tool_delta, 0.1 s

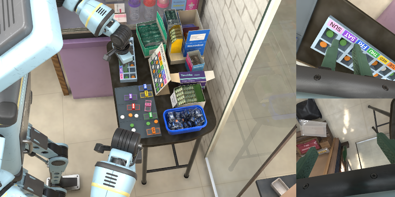R -42 1117 414, 0 100 0, -6 0 100, 110. L -85 1307 978, 0 100 1, -48 0 88, 26. Base. Camera 2066, 2 85 52, 100 -2 0

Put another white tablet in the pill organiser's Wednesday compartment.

R500500500 L523456500501500507500 B500500500
